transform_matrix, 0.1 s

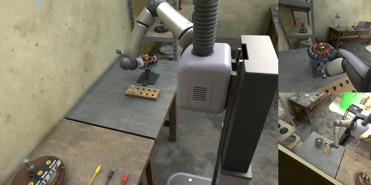R 434 -367 959, 49 -50 -71, -72 -69 0, 1, tips 13 29 105, 14 47 105, 6 37 53, -9 35 47. Base. Camera 27 625 1586, 30 -73 -61, -95 -30 -11
matrix: 0.493 -0.722 0.486 0.434 -0.515 -0.692 -0.505 -0.367 0.701 -0.002 -0.713 0.959; gripper: 0.001; thumb: 0.013 0.029 0.105; index: 0.014 0.047 0.105; middle: 0.006 0.037 0.053; ring: -0.009 0.035 0.047
base: 0.000 0.000 0.000

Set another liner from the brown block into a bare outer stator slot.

matrix: 0.569 -0.361 0.739 0.435 -0.216 -0.933 -0.290 -0.376 0.794 0.005 -0.608 0.974; gripper: 0.000; thumb: 0.014 0.037 0.102; index: 0.015 0.038 0.102
